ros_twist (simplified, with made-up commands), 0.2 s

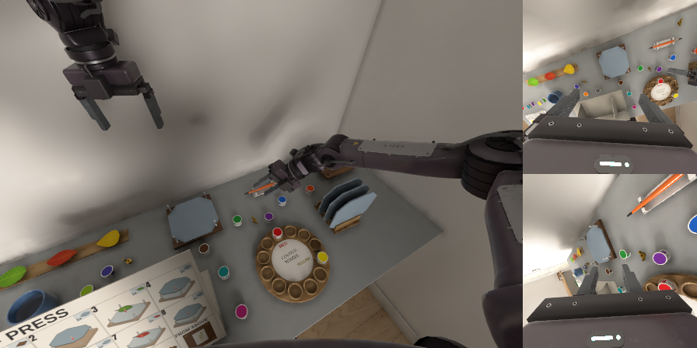R 557 -32 173, 1 75 -67, -6 -66 -75, 44. L 540 264 460, 0 0 -100, 0 -100 0, 110. Base. Camera 137 -4 711, 67 -4 -74, -6 -100 0

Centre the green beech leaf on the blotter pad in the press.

right_twist: {linear: {x: 0.038, y: -0.178, z: 0.057}, angular: {x: -0.56, y: 0.52, z: -0.57}}
right_gripper: {position: 0.026}
left_twist: {linear: {x: 0.000, y: 0.000, z: 0.000}, angular: {x: 0.00, y: 0.00, z: 0.00}}
left_gripper: {position: 0.110}
cmd_vel: {linear: {x: 0.000, y: 0.000}, angular: {z: 0.00}}
